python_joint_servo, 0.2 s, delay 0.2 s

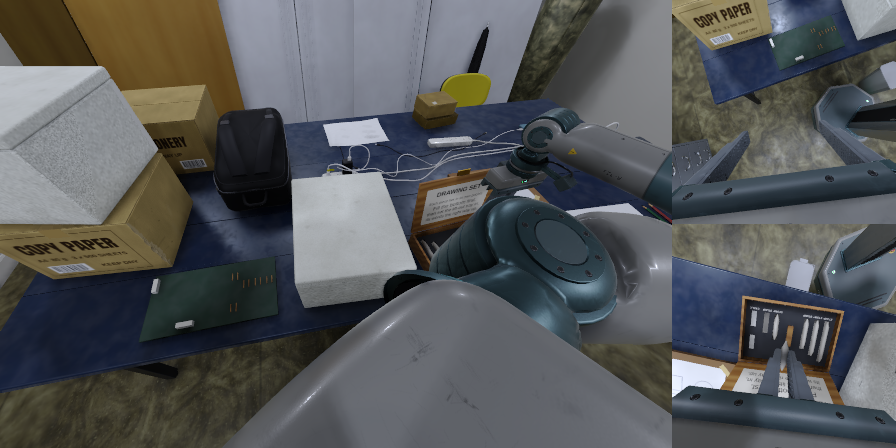R joints 99 134 -102 124 -98 89 19, 126 -653 928, 0 1 -100, 48 88 1, 12. L joints 108 94 -83 136 108 -90 -1, 372 414 1114, 21 -22 -95, -71 -70 0, 128. Torso joints 730. Base. Head -45 52. Camera 104 -53 1449, 44 -44 -78, -70 -71 0
right.servo_j([1.719, 2.345, -1.773, 2.170, -1.703, 1.547, 0.339])
right.gripper.move(0.012)
left.servo_j([1.877, 1.648, -1.450, 2.374, 1.878, -1.573, -0.020])
left.gripper.move(0.128)
torso.move(0.730)
base.move(0.000, 0.000, 0.000)
head.move(-0.779, 0.901)

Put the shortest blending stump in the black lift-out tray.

right.servo_j([1.710, 2.434, -1.993, 2.028, -1.819, 1.322, 0.149])
right.gripper.move(0.009)
left.servo_j([1.875, 1.649, -1.451, 2.375, 1.876, -1.571, -0.020])
head.move(-0.776, 0.899)
